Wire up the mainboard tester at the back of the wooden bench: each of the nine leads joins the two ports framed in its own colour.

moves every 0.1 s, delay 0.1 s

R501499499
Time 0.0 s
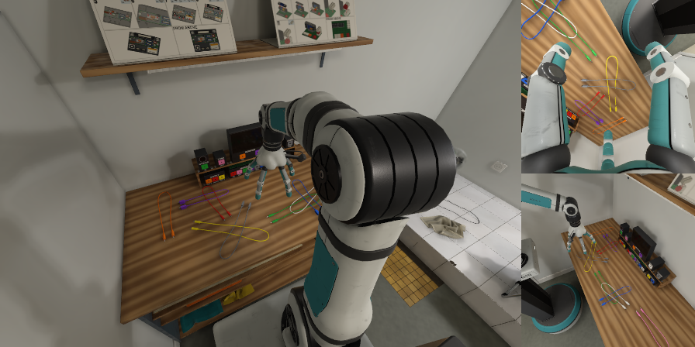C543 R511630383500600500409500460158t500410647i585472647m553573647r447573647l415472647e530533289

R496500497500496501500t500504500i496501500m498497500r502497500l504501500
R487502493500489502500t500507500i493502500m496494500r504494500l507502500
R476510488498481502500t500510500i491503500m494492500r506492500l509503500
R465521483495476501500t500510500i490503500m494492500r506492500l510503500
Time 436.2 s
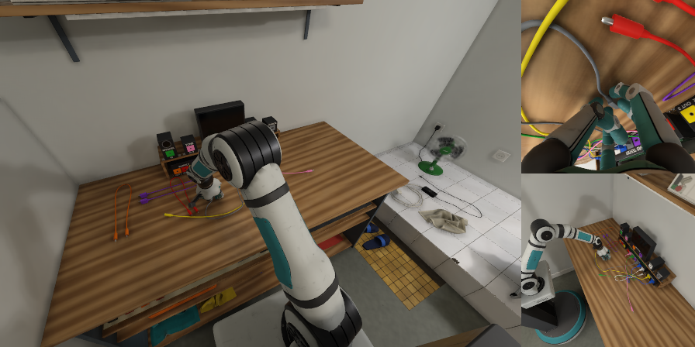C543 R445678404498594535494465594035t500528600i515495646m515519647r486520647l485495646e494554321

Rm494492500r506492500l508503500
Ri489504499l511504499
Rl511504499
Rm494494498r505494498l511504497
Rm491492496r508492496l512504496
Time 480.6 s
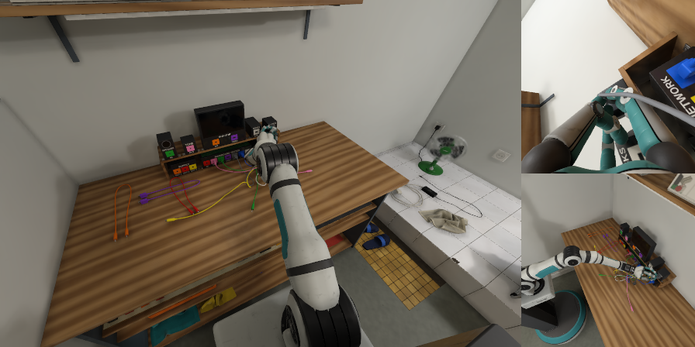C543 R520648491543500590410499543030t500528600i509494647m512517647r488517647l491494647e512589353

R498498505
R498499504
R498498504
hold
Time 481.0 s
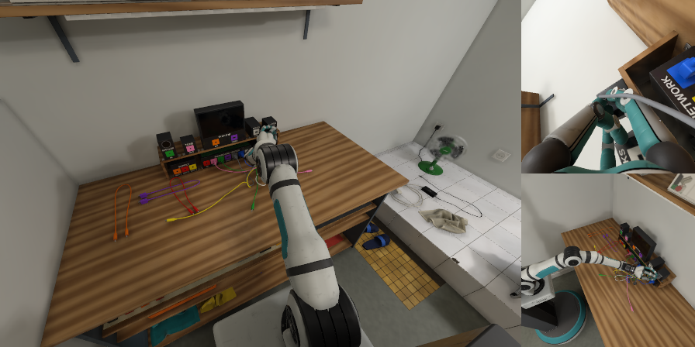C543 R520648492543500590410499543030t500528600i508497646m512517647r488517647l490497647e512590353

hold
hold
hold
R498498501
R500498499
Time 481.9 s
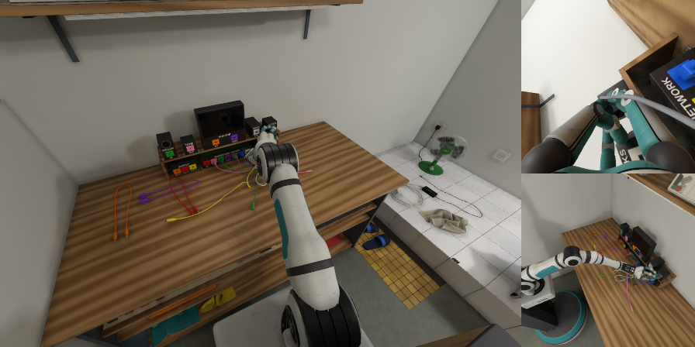C543 R526647491541500591409499541030t500528600i508499646m512517647r488517647l490500647e520588353

hold
Ri511496501l489496501
Rr501499500
Ri511496501r501499499l489496500
Ri511496500r501500500l490496500
Ri505497500l497497500
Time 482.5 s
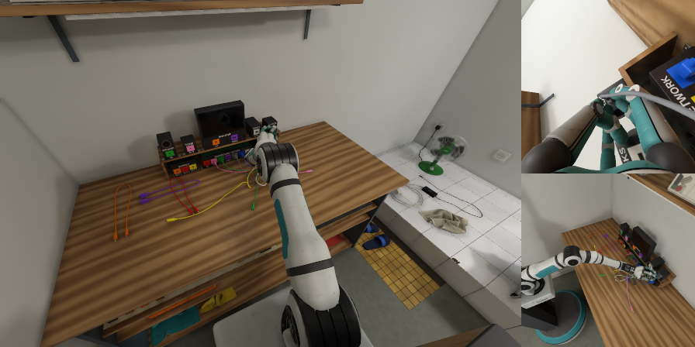C543 R526647491541500591409499541030t500528600i515498646m512517647r488516647l483498647e520588353

Ri501498500l500498500
Rr499500500l503499500
hold
hold
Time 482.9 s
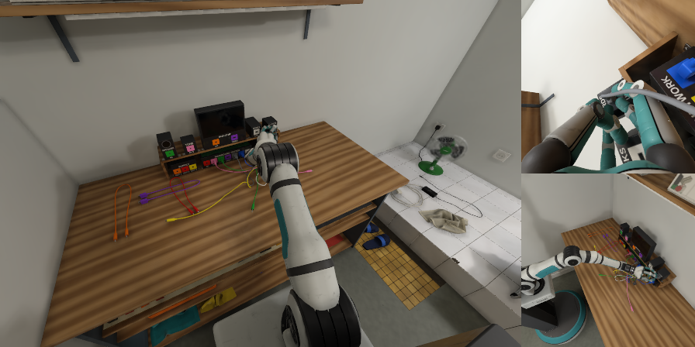C543 R526647491541500591409499541030t500528600i520494646m512517647r489517647l479494646e520588353

R497498495
R493496491
R488492486
R485488481
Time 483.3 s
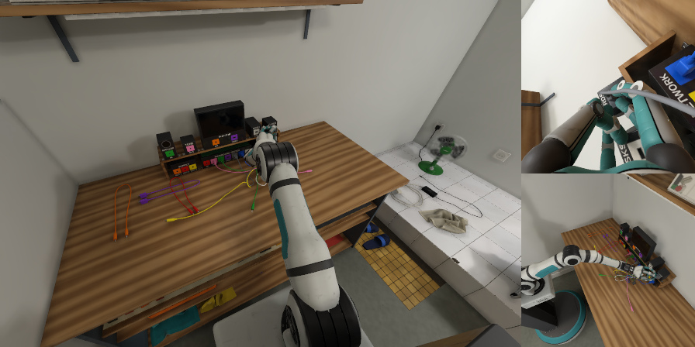C543 R525647489541500591409499541030t500528600i520494646m512517647r488516647l481494646e519587352

R483481476
R484477474500501501500
R490481479498504503500
R496488487496507505500
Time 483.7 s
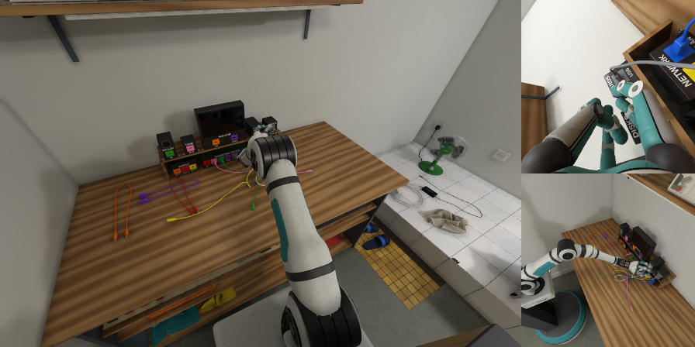C543 R518640480541500591409498541030t500528600i520494646m512517647r488516647l481494646e516577346

R498495492493510508500
R497498493491512511500
R495500493490512513500
R494502493490511515500
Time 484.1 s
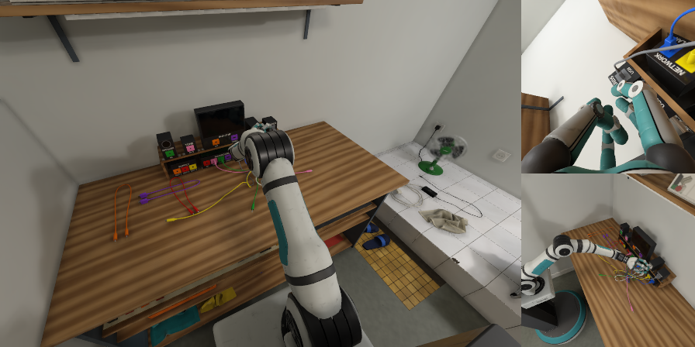C543 R516637475553513584416493554030t500528600i520494646m512517647r488516647l481494646e513573342

R495505494490511516500
R495506496489510517500
R495508496489508518500
R495509496489506519500
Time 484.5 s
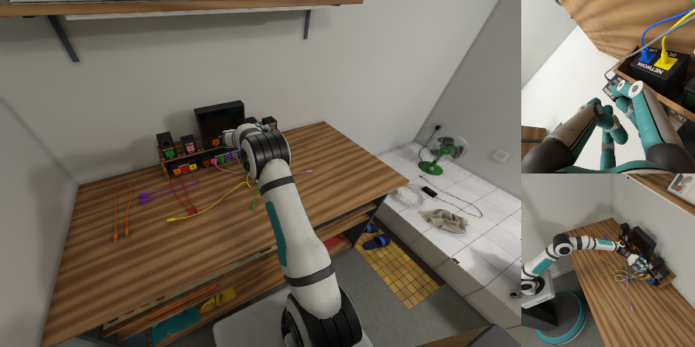C543 R514640473559535573427485566030t500528600i520494646m512517647r488516647l481494646e512573342

R495510497489505520500
R495511498489504521500
R496512498489503521500
R496513497490503521500
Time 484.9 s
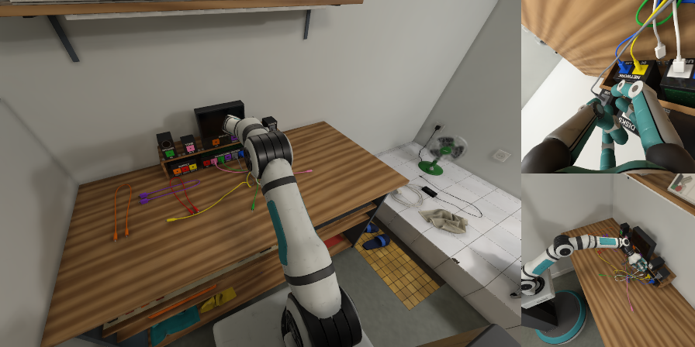C543 R510646471549565558440477576030t500528600i520494646m512517647r488516647l481494646e514574343

R496514498491502522500
R495514499491501523500
R496515499492501523500
R496517499493501523500
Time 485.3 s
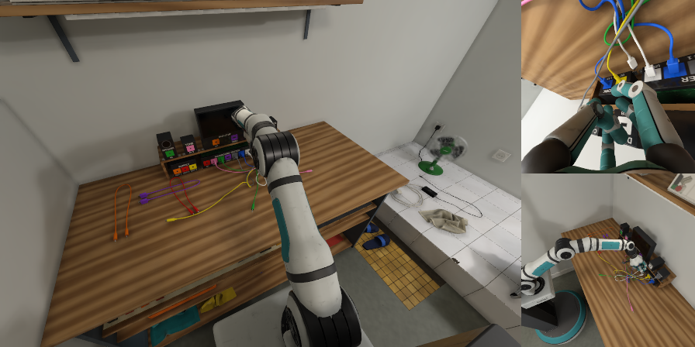C543 R507652470527585546450471582030t500528600i520494646m512517647r488516647l481494646e519576346

R497519500493500523500
R497520501494500522500
R498517501496501518500
R499512501498501513500
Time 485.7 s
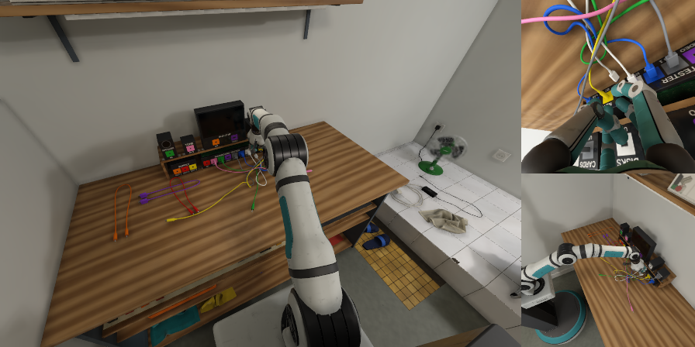C543 R505661470498593537462465585030t500528600i520494646m512517647r488516647l481494646e525579349

R500505500499500507500
hold
hold
R501500499
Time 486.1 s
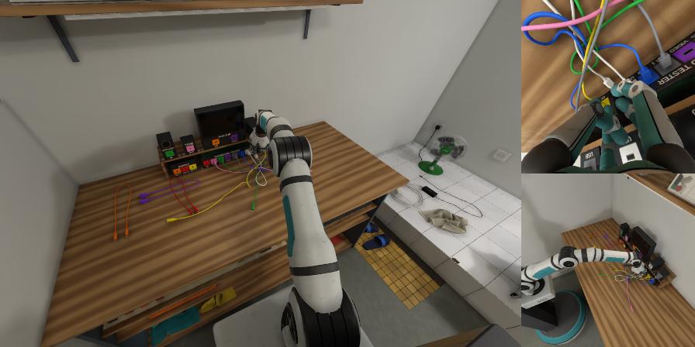C543 R504664471487593535466463586030t500528600i520494646m512516647r488516647l481494646e527581351

hold
hold
hold
hold
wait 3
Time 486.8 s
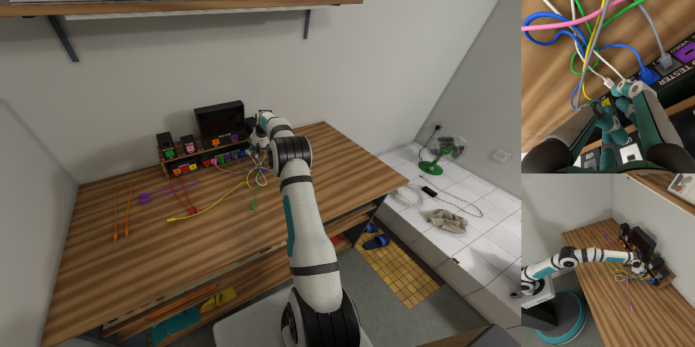C543 R504664471487593535466463586030t500528600i520494646m512517647r488516647l481494646e527581351

Ri498500500m503505500r497505500l502500500
hold
Ri498500500
hold
hold
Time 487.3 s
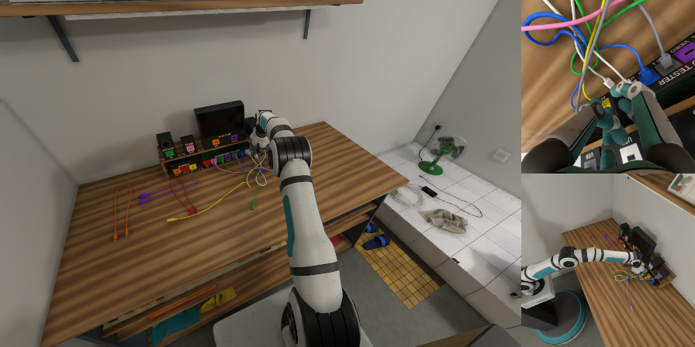C543 R504664471487593535466463587037t500528600i518494647m515521647r485521647l483494646e527581351

hold
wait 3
R500510505497501505500
R500521511495502509500
R501527515494502510500
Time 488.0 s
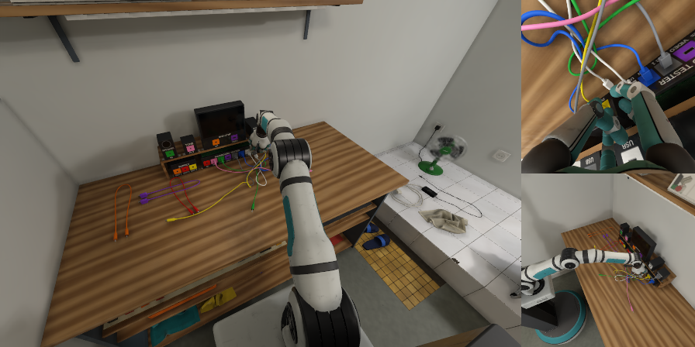C543 R504667473483593532469464588038t500528600i518494646m515521647r485521647l483494646e528584353

R500524514495502510500
R500519508497502507500
R499513501
R498507498
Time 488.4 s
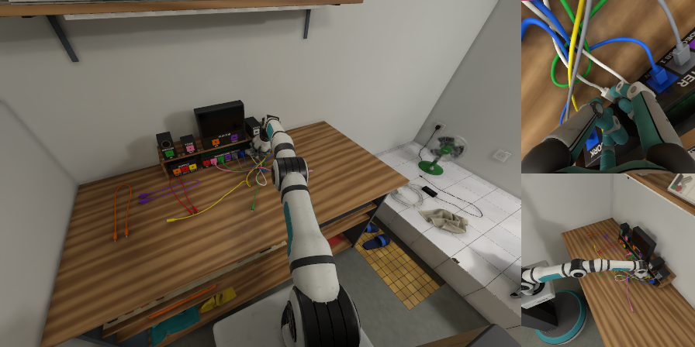C543 R503677477474593527475467591037t500528600i518494646m515521647r485521647l483494646e530605359

R498505498
R499504498
R500503498
hold
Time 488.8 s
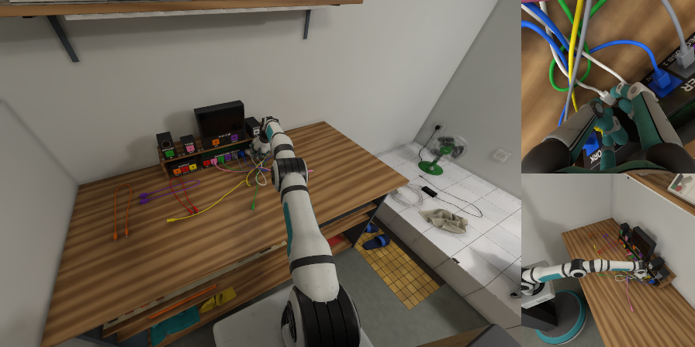C543 R503679477473592527476466591038t500528600i517496646m515521647r485521647l483495646e530606360

R500502499
hold
hold
R501494498
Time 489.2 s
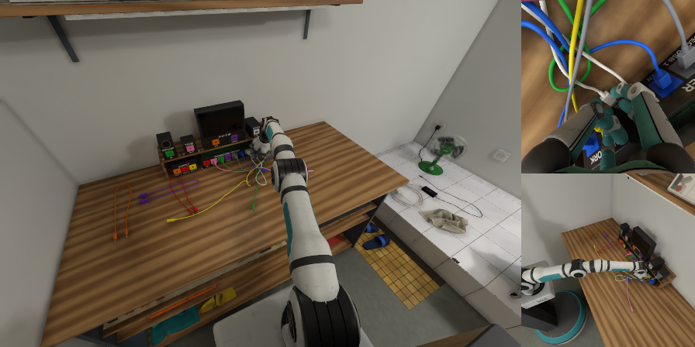C543 R503679477473592527476466591037t500528600i517496646m515521647r485521647l483495646e530606360

R502487498500500499500
R502483495502500495500
R502482491505500492500
R501480488506500490500
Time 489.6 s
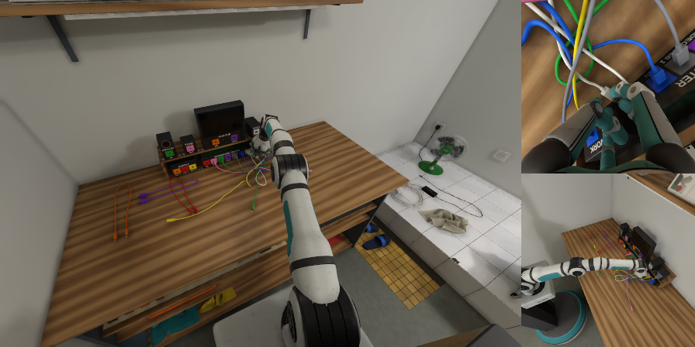C543 R503675476477593529474466590038t500528600i517495646m515521647r485521647l483494646e530601358

R502482488506500490500
R501489493504500493500
hold
hold
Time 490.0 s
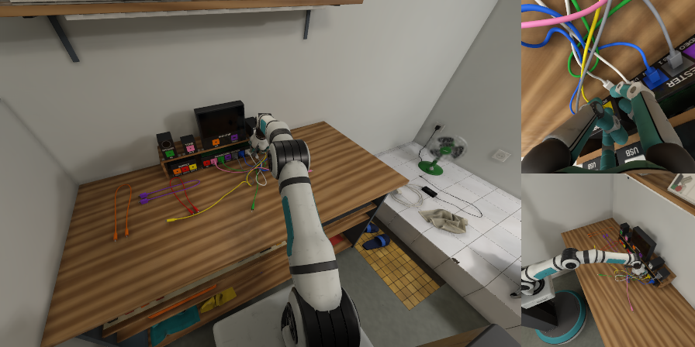C543 R504669473488593536470462588038t500528600i517495646m515521647r485521647l483494646e527585353

hold
Ri512496500m503503500r497504500l488496500
hold
Ri524492506m502503500r498503500l476492506
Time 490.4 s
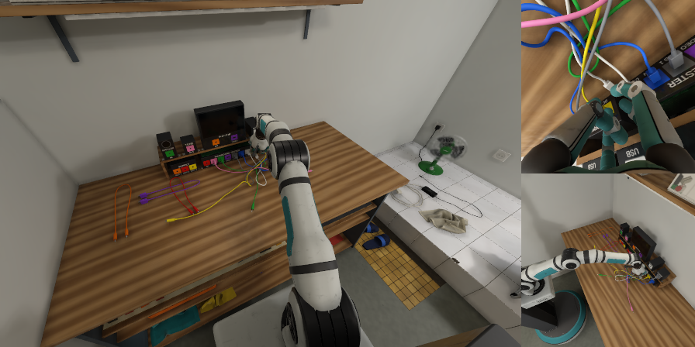C543 R504669473488593535470463588040t500528600i522493646m517522647r484523647l478493646e527586353

Ri526491505l474492505
Ri526491504l474492504
Ri527491500l473491500
Ri527491498l473491498
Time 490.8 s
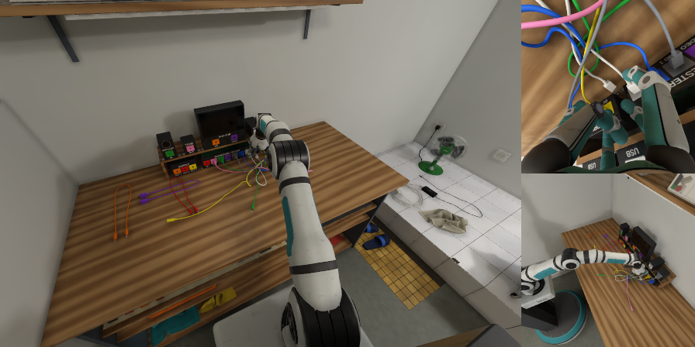C543 R504669473488593535470463588043t500528600i550484652m518525647r482525647l450484652e527586353

Ri527491496l473491496
Ri527492493l473492493
Ri526492490l474492490
Ri525492488l475492488
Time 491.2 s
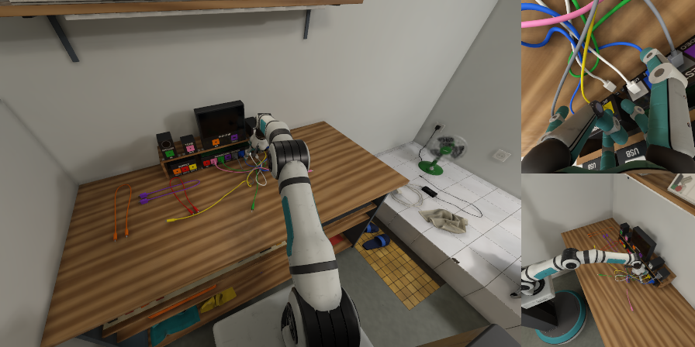C543 R504669473488593535470463588043t500528600i578474649m518525647r482525647l423475649e527586353

Ri523492485l476492485
Ri518494487l481494487
hold
hold
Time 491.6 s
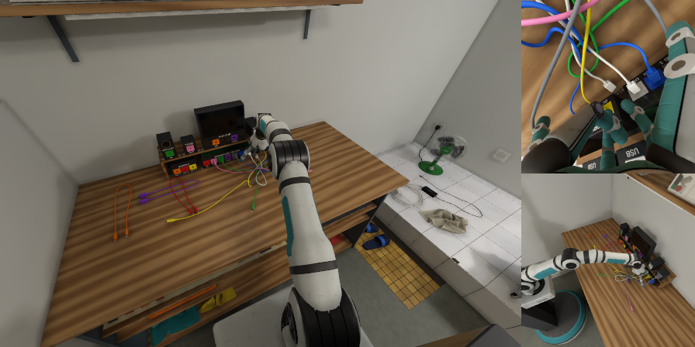C543 R504669473488593535470463588043t500528600i608465632m518525647r482525647l392465632e527586353

hold
hold
hold
R500503499500499500500
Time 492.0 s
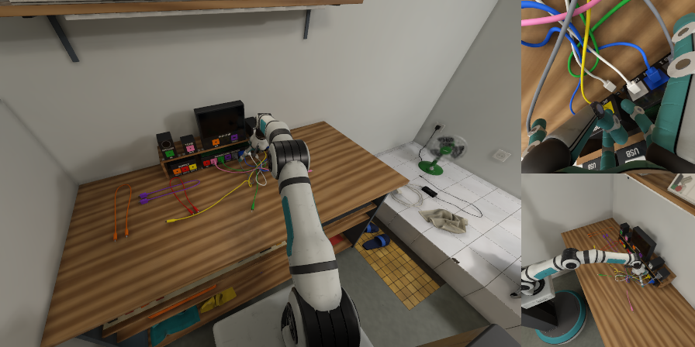C543 R504669473488593535470463588043t500528600i611464630m518525647r482525647l389464630e527586353

R501507500
R501509500500499500500
R501508500
R500508500
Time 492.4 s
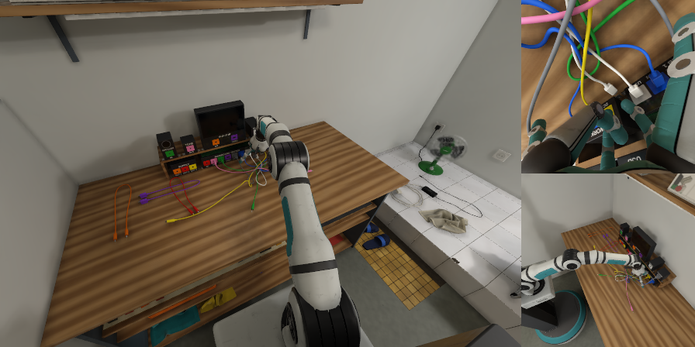C543 R504672473488593535469463587043t500528600i611464630m518525647r482525647l389464630e527587354

R500508500
R500510500500500501500
R501511499
R501510499
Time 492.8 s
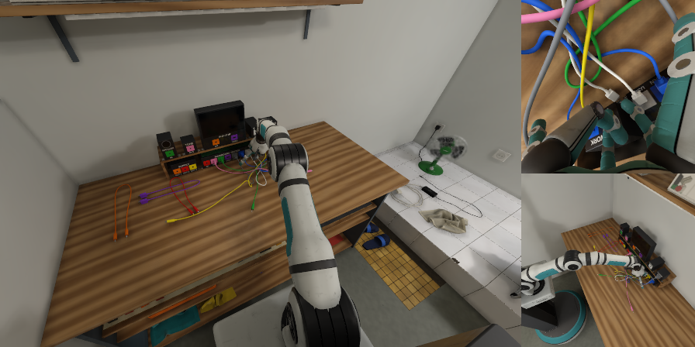C543 R504676474488593535469463587043t500528600i611464630m518525647r482525647l389464630e527589355

R500508499
R500508499
R500507499
R500507498m502499500
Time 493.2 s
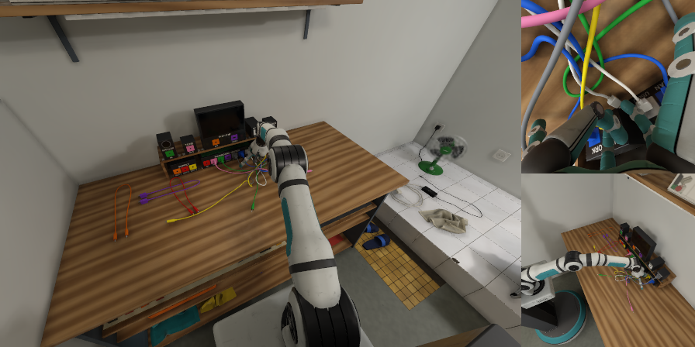C543 R504680474487593535469462587043t500528600i612464629m516525647r482525647l389464630e527591355

R500505498m505498500
Rm508498500
Rm510497501
R499502498m511497501
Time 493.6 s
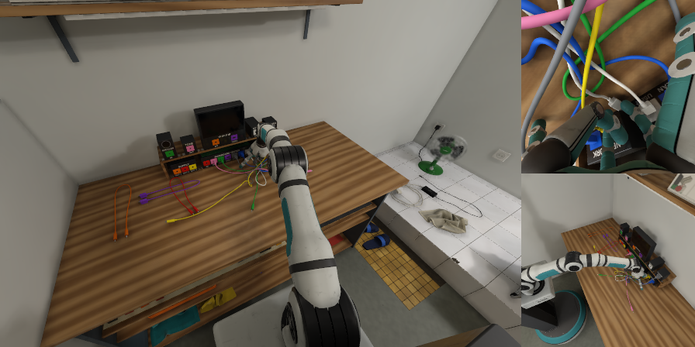C543 R504681474487593535470462587043t500528600i612464629m516525646r482525647l389464630e527592356

Rm511496501
Rr499500500
Rm508496500r498501500
Rm506496500r497501500
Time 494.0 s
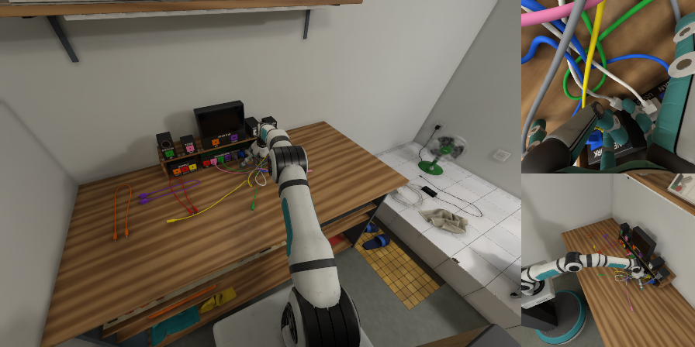C543 R505681474486593535470462588043t500528600i612464629m520525647r483524646l389464630e527592356

Rm505497500
Rm501494500r498499501
Rm499493500r500498502
Rm498492499r501497502
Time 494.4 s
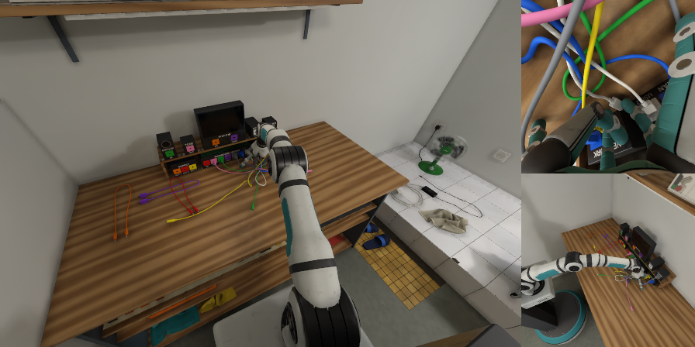C543 R504681474486593535470462588043t500528600i612464629m518524647r482524646l389464630e527592356

Rm498494498r502498500
Rm500499499r502499499
Rm502504499r501501499
Rm505509500
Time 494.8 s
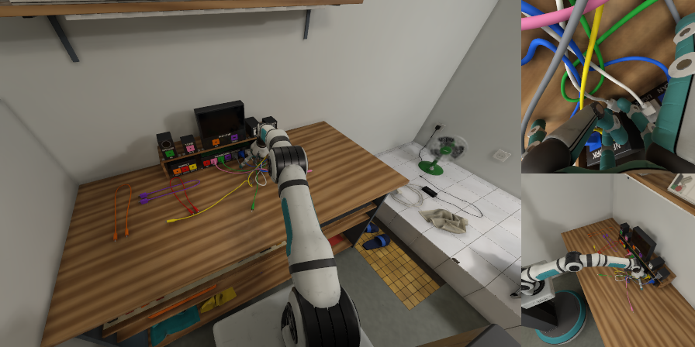C543 R504682474487593535470463588036t500528600i612465629m514518646r483522647l388464629e527592356

Rm507513501
Rm509514502
Rm509511504l500499500
Rm509505505
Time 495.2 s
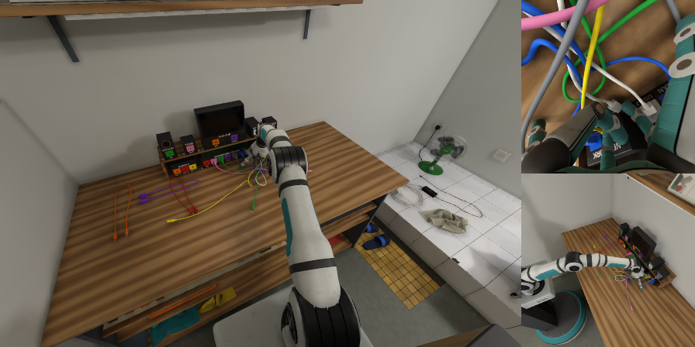C543 R504682474487593535470463588044t500528600i613465629m517530646r483523647l388464629e527592356

Rm506494503
Rm504486502l501499501
R499500499m502480498l501500500
R501497499m502484498
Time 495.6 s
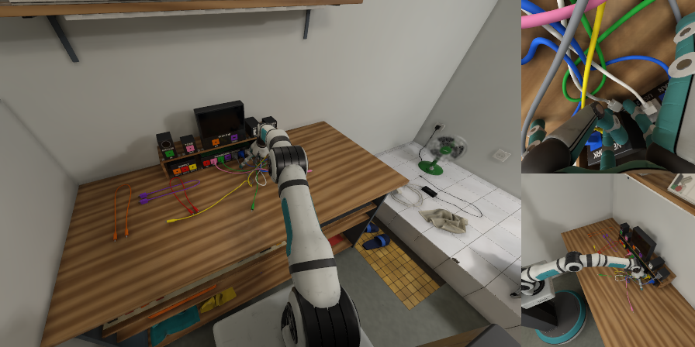C543 R504682474487593535470462588043t500528600i613464629m519526650r483523647l388463629e527592356

R501496499499500498500m502489498l502502501
R500495498497501497500m502492499l500501500
R499497498497502497500l498500499
R500500498
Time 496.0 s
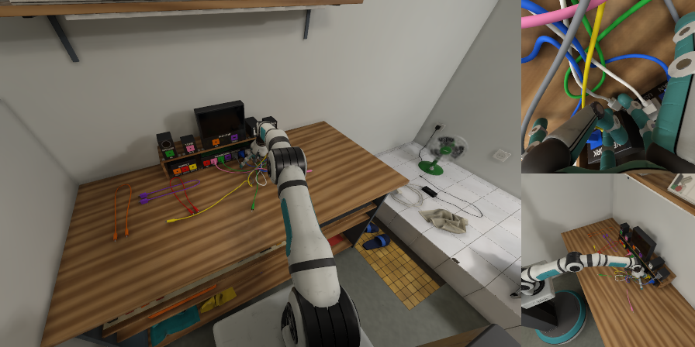C543 R505680474489594532470466589037t500528600i612464629m520511647r483523647l391465631e527594356

R500504498
R500504499
R500503499
R501503499
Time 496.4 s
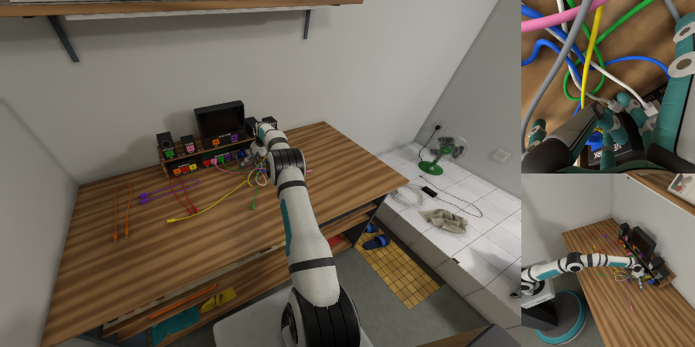C543 R505681474490594532471467590036t500528600i612464629m520509647r483523647l389464630e526595356

hold
hold
R501498499
R501494499
hold
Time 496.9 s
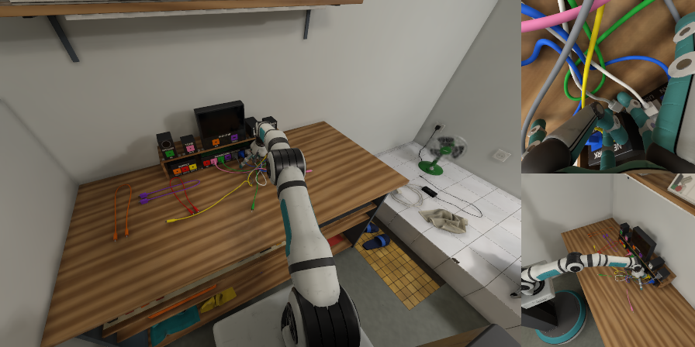C543 R505681474490594532471467590037t500528600i612464629m521509647r483523647l389464630e526595357

R501496499500500500500
hold
hold
Rm498508500
Rm497512499
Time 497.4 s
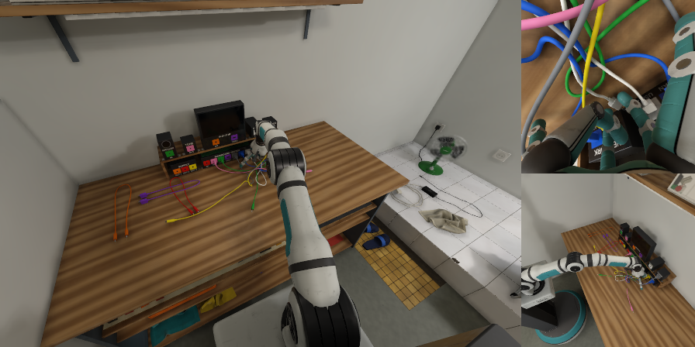C543 R505680474490594532471467590037t500528600i612464629m521509647r483523647l389464630e526594356

Rm497512499
hold
Rm499505500
hold
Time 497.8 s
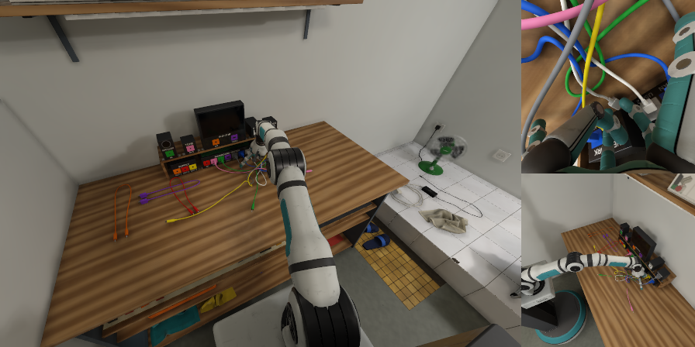C543 R505680474490594532471467590039t500528600i612464629m517520646r483523647l389464630e526594356

hold
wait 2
R500501499
R500504499501500500500
R500505499
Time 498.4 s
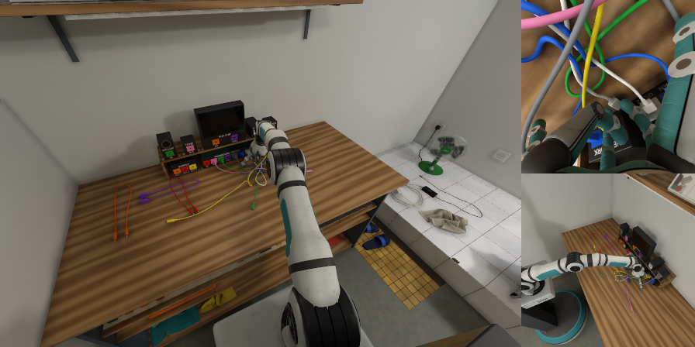C543 R505680474490594532471467590040t500528600i612464629m517523646r483523647l389464630e526595356

R501503499
R501503499
hold
hold
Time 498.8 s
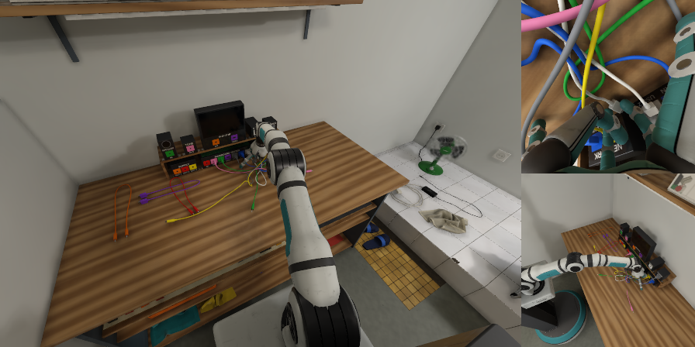C543 R505682474490594532471466589040t500528600i613464629m517523646r483523647l389464630e526595357

R500501499499500499500
R500501499498500498500
R500501499498500498500
R500501499498500498500
